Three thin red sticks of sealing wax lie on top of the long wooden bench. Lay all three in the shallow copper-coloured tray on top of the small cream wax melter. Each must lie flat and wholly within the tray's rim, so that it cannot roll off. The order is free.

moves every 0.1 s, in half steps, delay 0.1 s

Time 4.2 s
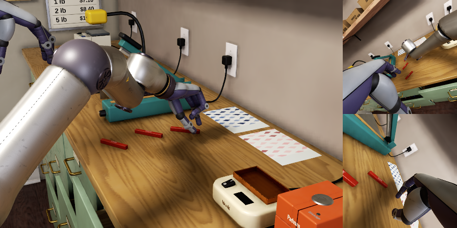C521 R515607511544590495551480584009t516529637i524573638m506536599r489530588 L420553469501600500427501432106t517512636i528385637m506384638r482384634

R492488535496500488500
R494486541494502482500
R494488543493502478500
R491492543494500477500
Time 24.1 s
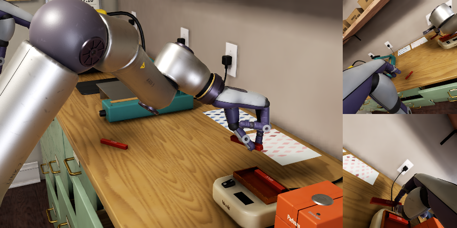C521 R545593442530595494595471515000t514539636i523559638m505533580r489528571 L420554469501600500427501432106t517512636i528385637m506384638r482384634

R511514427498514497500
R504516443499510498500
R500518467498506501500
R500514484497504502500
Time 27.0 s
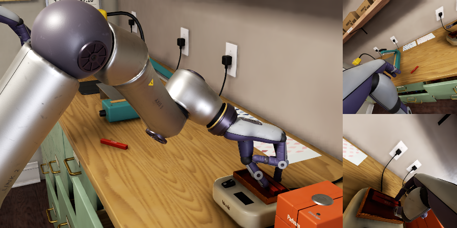C521 R548602430528595487596473510002t516532637i524568638m506533583r489528575 L408554477502600499433500426106t517512636i528385637m506384638r482384634

R472480548511490504500m500502510r500502510
R457484568512486506500m500502507
R447488578512482506500r500502504
R439492584512480506500r500501502
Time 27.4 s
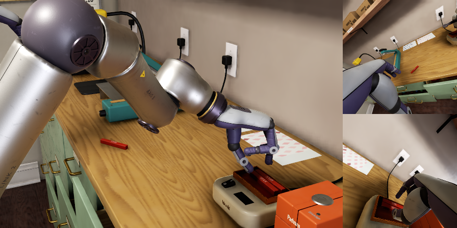C521 R538598444526597499595474518009t517529637i524573638m505536597r489530587 L408554477502600499433500426106t517512636i528385637m506384638r482384634

R436496581511480507500
R434498581509480508500
R431498577509480508500
R429498574509480508500m500500501
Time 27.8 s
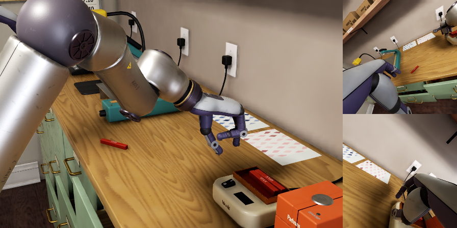C521 R526597460521597508593477528009t517529637i524573638m506536598r489531588 L408554477502600499433500426106t517512636i528385637m505384638r482384634

R425500572507480509500
R422502569506480508500
R421502565506480508500
R419502562506480508500
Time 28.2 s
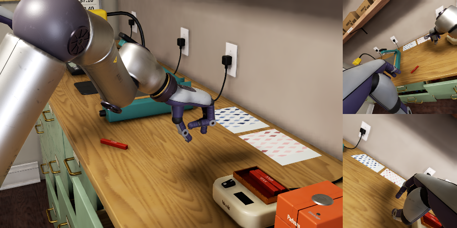C521 R509597476514598516589481541009t517529637i524573638m506536599r489531588 L408554477502600499433500426106t517512636i528385637m505384638r482384634

R415502560505480509500
R412504557505480509500
R411506552505480509500
R409510549503480510500
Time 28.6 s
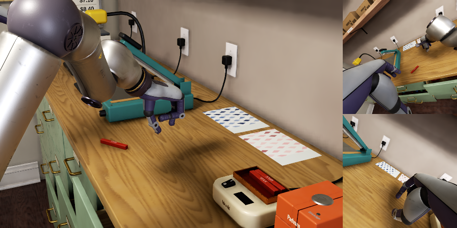C521 R487598490504598521582485555009t517529637i524573638m506536599r489531588 L408554477502600499433500426106t517512636i528385637m505384638r482384634

R409512546503480510500
R413520541502482512500
R422526534500484513500
R445534523497488512500
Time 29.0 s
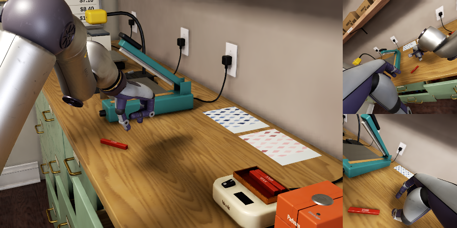C521 R469602498494597522576490564009t517529637i524573638m506536599r489531588 L408554477502600499433500426106t517512636i528385637m505384638r482384634

R464538513495492509500
R482532506
R494520502497498502500
R500510500498500501500
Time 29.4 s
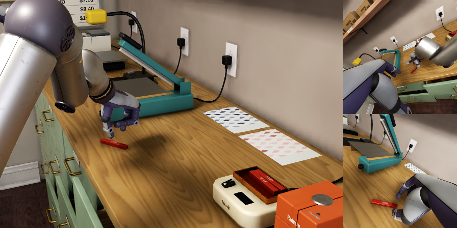C521 R462609501488598518573496568009t517529637i524573638m505536599r489531588 L408554477502600499433500426106t517512636i528385637m505384638r482384634

hold
R502500499
hold
R500502500t500503500i500497500
R504508505498500501500i500496499m500500499
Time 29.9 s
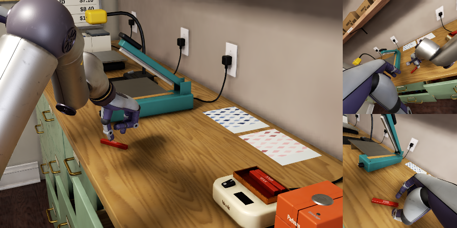C521 R462610501488598518573497568008t517529637i524572638m506536599r489531588 L408554477502600499433500426106t517512636i528385637m505384638r482384634

R507516509496500501500t500509498i499490497m500499496r500499497
R508522514493500501500t500501500i500499500m500501500r500500501
R508526514491500502500t501506499i500494499m500500499r500500498
R507526512494500502500t500497501i501504502m500501502r500501502
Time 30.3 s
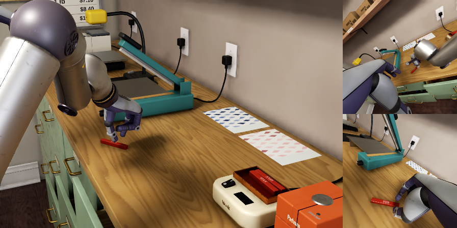C521 R464614503486598513573501568000t517535636i524566637m506536597r489530587 L408554477502600499433500426106t517512636i528385637m505384638r482384634

R505522506496500501500
R502516503
R501510502i500502500
R500506500
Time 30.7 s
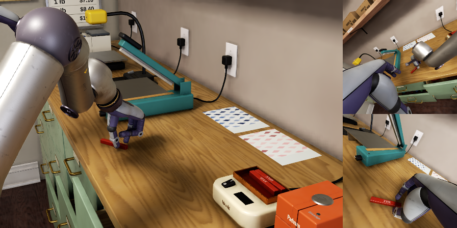C521 R465618504486598511573503568004t517532637i524569638m506537598r489531588 L408554477502600499433500426106t517512636i528385637m505384638r482384634

R500502500
hold
hold
R498504501t500503500i500497500
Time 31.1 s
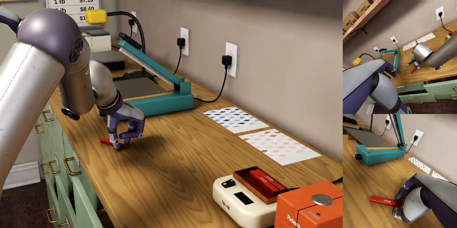C521 R465618504486598511573503568005t517532637i524570638m506537598r489531589 L408554477502600499433500426106t517512636i528385637m506384638r482384634

R498506501502502499500t500505500i500495500
R498504501t500505500i500495500
R500504500500500500500t500505500i499495500
Rt500505500i500495500
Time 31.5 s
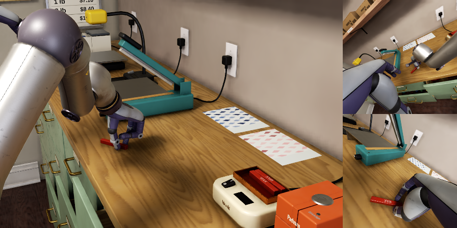C521 R464619504486598512573502568000t517536637i524563638m505537598r489531589 L408553476502600499433500426106t517512636i528385637m505384638r482384634

Rt500506500i500495500
Rt500507500i500494500
Rt500506498i499496498r500500499
Rt501514495i499488495m500498496r500499496
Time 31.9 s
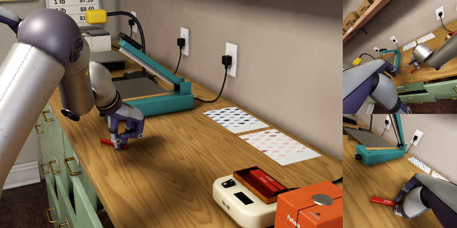C521 R464619504486598512573502568000t517536638i523561639m505537599r489531588 L408553476502600499433500426106t517512636i528385637m506384638r482384634

R500504500t502522492i499481491m500498495r500498495
R501494502502500499500t502524491i498481491m500498495r500499495
R501484502504500499500i498480490m500498495r500499495
R500470503506500498500t503517495i499486494m500498495r500499495
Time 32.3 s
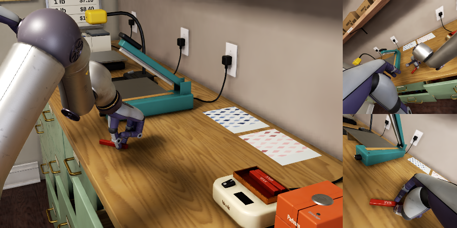C521 R464617505486598513573501568000t515539637i523559638m505536595r489530582 L408554477502600499433500426106t517512636i528385637m506384638r482384634

R502464503506500498500t503511497i499491497m500498495r500499495
R502470503504500499500m500498495r500499495
R501480502504500499500m500498495r500499495
R498488501503500500500i499490496m500498495r500499495
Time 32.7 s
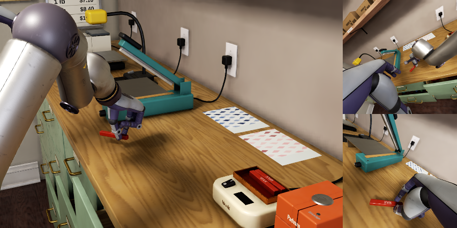C521 R465611505488598517573497568000t516538637i523560638m506535592r489528575 L408554477502600499433500426106t517512636i528385637m506384638r482384634

R500496500m500498495r500500495
hold
Rm500499495
R500498500
R502484499504500499500m500499495
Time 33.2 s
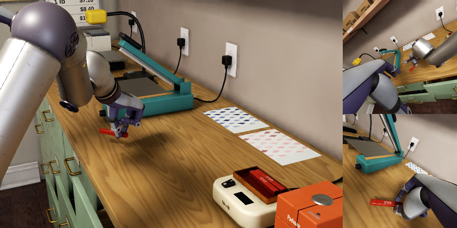C521 R465610505487598517573498568000t516538637i523560638m505534588r489528571 L408554477502600499433500426106t517512636i528385637m505384638r482384634

R504466499506500498500m500499495
R518450494508504497500
R532440485509506498500t503511497m500499495
R558444470509510498500
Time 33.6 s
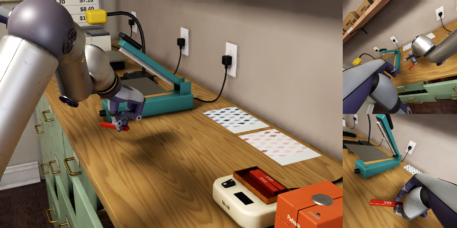C521 R469600504489597523575492566000t515538637i523560638m505533582r489528571 L408554476502600499433500426106t517512636i528385637m505384638r482384634

R578458456505514496500
R587474449502516496500m500499498
R587482446500518497500
R589488442499518498500
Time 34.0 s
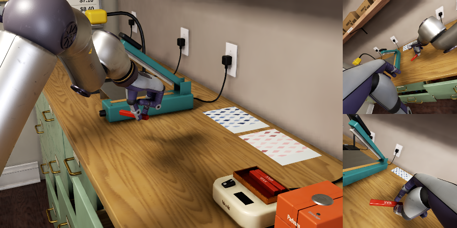C521 R487593494495596527582489556000t515538637i523560638m506533580r489528571 L408554477502600499433500426106t517512636i528385637m506384638r482384634

R587490439498518497500
R584494436498518497500
R582496433496520498500
R581496428496520498500
